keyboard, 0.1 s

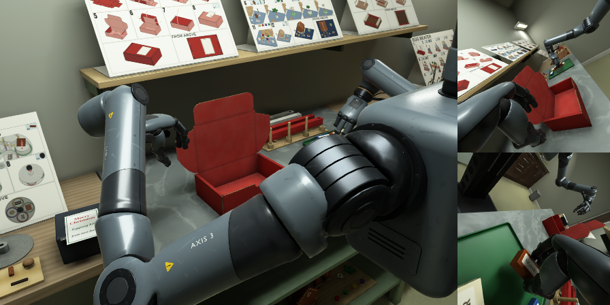R 379 490 1144, -26 94 22, -66 -1 -75, 30, tips 17 23 123, 26 70 125, 6 69 125, -13 41 58. L -151 353 770, 18 94 30, -50 35 -79, 45, tips 17 -16 124, 26 -78 125, 6 -78 125, -13 -40 67. Base. Camera 555, -2 42 91, 100 5 0

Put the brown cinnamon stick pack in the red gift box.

R> a3 s2 x15
